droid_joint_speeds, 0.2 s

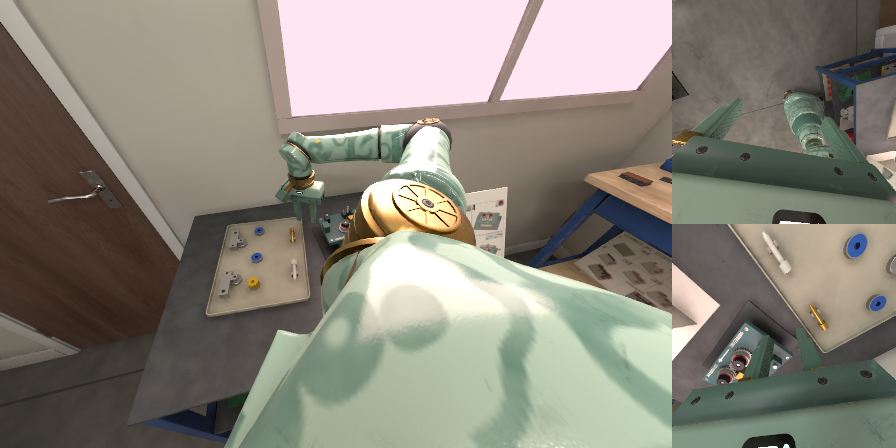R joints 108 102 -115 106 -125 96 64, 295 -558 145, 0 0 -100, 100 3 0, 34. L joints 135 51 -111 88 159 -128 80, 467 334 424, 1 0 -100, 0 -100 0, 110. Torso joints 399. Base. Head -74 42. Camera 69 -80 592, 20 -71 -67, -96 -27 0

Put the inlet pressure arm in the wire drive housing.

[-0.26, -0.39, 0.10, 0.04, 0.14, -0.20, -1.26, 0.66, -0.01, 0.00, 0.00, -0.01, 0.00, 0.00, -0.01, 0.00, 0.000, 0.000, 0.000, 0.00, 0.00, 0.00]
